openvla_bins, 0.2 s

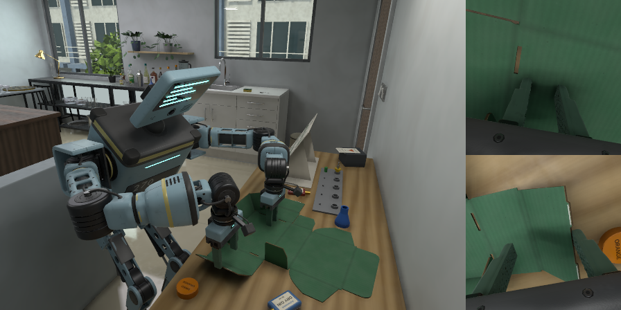R -18 275 808, 3 91 42, -52 37 -77, 70. L 142 239 1069, -1 94 35, -54 29 -79, 30. Base. Camera 614, 2 -94 -35

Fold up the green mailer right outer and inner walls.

117 154 119 141 131 122 138 128 128 128 128 128 128 69 128 128 128
